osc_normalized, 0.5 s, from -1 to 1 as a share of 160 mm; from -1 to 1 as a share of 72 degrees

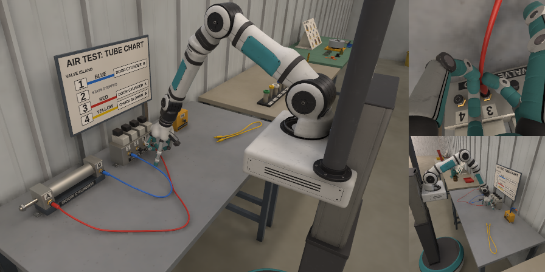R 673 -20 40, 32 7 -94, 88 35 33, 2, tips 0 -6 133, 89 -29 145, 10 10 134, -7 1 134, -89 -29 145. Base. Camera -104 882 771, 44 -75 -49, -85 -52 3

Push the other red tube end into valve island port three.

[0.015, -0.001, 0.016, -0.002, -0.021, -0.003, 0.94, 0.000, 0.057, -0.062, 0.000, 0.000, 0.000, -0.031, -0.046, -0.052, 0.033, -0.050, -0.056, 0.000, 0.000, 0.000, 0.000, 0.000, 0.000]
